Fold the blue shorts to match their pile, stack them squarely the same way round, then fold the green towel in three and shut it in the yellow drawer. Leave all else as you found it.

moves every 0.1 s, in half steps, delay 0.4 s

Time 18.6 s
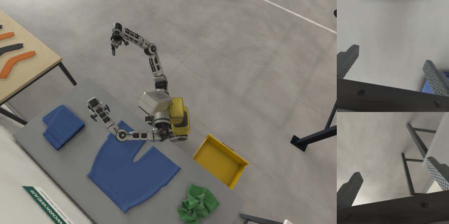C565 R423777524479597508464500407110e493769518 L393825400500600500424500435110e435799353

B500500449
R498500498 B500500455
L498500498 B500500462
R498500500500498500500 B500500470
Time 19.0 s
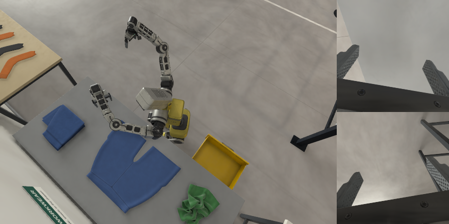C565 R450777543481597512444500417110e514769521 L394825429500600500411500454110e425799371

R498500500 B500500478
B500500486
R498500498 L500500498 B500500493
B507500498
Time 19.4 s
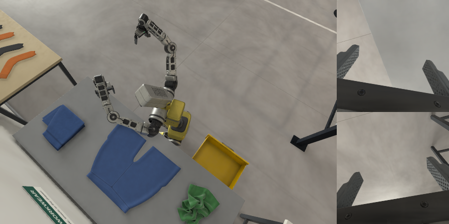C565 R465777550483597514435500424110e527769521 L396825443500600500407500464110e421799383

B521500500
B537500500
B548500500
R498502502 B549500500
